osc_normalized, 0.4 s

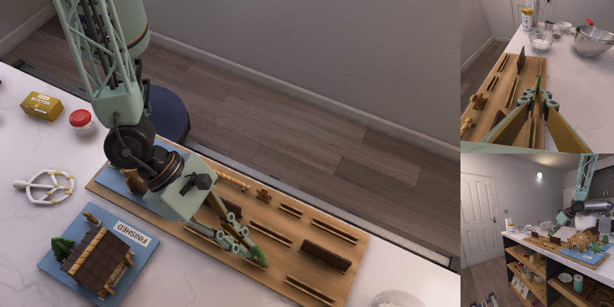R 957 462 81, 37 61 -70, 86 -52 0, 7. Base. Camera 1246 427 892, -55 2 -84, 4 100 0

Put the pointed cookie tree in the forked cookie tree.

[0.000, 0.000, 0.085, 0.000, 0.000, 0.000, 0.91, 0.000, 0.000, 0.000]
